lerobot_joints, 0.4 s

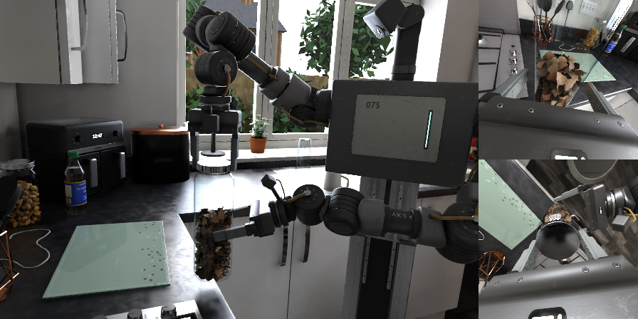R joints -41 137 47 111 -73 30 135, 476 -365 302, -1 0 -100, -23 97 0, 77. L joints 53 -12 -81 80 -11 -29 -125, 466 -345 155, 33 -90 -30, -94 -35 1, 110. Torso joints 844. Camera 1155 -1 473, -89 -40 -20, -41 91 4
{"right_j1.pos": -41.4, "right_j2.pos": 136.8, "right_j3.pos": 47.3, "right_j4.pos": 110.8, "right_j5.pos": -73.0, "right_j6.pos": 29.6, "right_j7.pos": 135.5, "right_grip.pos": 70, "left_j1.pos": 52.5, "left_j2.pos": -12.2, "left_j3.pos": -80.6, "left_j4.pos": 80.1, "left_j5.pos": -10.7, "left_j6.pos": -28.7, "left_j7.pos": -125.2, "left_grip.pos": 100, "t1.pos": 843.8}

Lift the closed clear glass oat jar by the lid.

{"right_j1.pos": -38.1, "right_j2.pos": 135.7, "right_j3.pos": 40.1, "right_j4.pos": 105.8, "right_j5.pos": -72.3, "right_j6.pos": 30.8, "right_j7.pos": 129.8, "right_grip.pos": 61, "left_j1.pos": 52.1, "left_j2.pos": -1.9, "left_j3.pos": -79.3, "left_j4.pos": 99.3, "left_j5.pos": -14.2, "left_j6.pos": -37.1, "left_j7.pos": -121.4, "left_grip.pos": 100, "t1.pos": 844.2}
